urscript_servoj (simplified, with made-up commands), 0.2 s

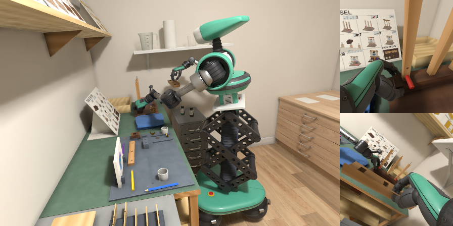R joints -10 58 36 122 86 -65 -16, 456 -349 999, 27 17 -95, 83 46 32, 2, tips 15 39 123, 22 56 125, 8 57 125, -9 40 59, -20 38 54. L joints 65 6 -73 63 6 -55 114, 685 -70 821, 39 -46 -80, -85 -51 -12, 39, tips 17 -19 124, 24 -73 126, 7 -73 125, -10 -42 57, -22 -42 52. Torso joints 232. Base. Camera -81 1274 1315, 33 -88 -34, -94 -32 -8
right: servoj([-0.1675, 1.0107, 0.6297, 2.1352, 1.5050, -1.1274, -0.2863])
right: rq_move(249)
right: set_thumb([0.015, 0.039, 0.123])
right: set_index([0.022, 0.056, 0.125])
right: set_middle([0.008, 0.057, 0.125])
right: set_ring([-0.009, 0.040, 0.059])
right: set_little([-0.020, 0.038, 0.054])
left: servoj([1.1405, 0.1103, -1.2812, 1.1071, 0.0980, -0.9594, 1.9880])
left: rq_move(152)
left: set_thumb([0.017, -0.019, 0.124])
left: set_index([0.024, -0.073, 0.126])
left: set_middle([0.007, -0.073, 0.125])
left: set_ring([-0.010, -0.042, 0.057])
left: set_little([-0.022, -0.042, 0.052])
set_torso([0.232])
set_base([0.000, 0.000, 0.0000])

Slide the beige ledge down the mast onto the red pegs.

right: servoj([-0.1679, 1.0109, 0.6315, 2.1397, 1.5042, -1.1283, -0.2812])
right: rq_move(255)
right: set_thumb([0.019, 0.066, 0.110])
right: set_index([0.020, 0.041, 0.118])
right: set_middle([0.006, 0.047, 0.121])
right: set_ring([-0.010, 0.040, 0.058])
right: set_little([-0.020, 0.039, 0.055])
left: servoj([1.1214, 0.1795, -1.2682, 1.1877, 0.0894, -0.9929, 1.9939])
left: rq_move(191)
left: set_thumb([0.017, -0.049, 0.116])
left: set_index([0.023, -0.060, 0.123])
left: set_middle([0.006, -0.061, 0.121])
left: set_ring([-0.011, -0.042, 0.056])
left: set_little([-0.021, -0.041, 0.052])
set_base([0.000, 0.000, -0.0006])
